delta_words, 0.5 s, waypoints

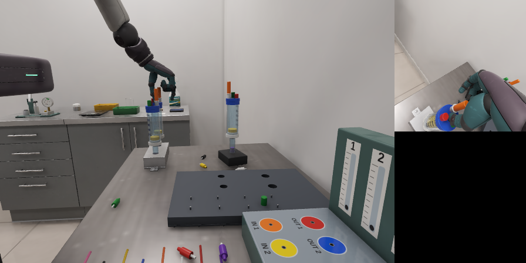R -123 71 844, 1 100 3, 90 -3 43, 29, tips 16 16 125, 15 77 125, 6 43 75, -10 40 66, -21 39 60. Base. Camera 290, -1 23 97, 100 3 0

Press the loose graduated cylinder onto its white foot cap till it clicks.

R left 2 down 18 tipaway 0t499500499i500500501m500500500r500500500l500500500
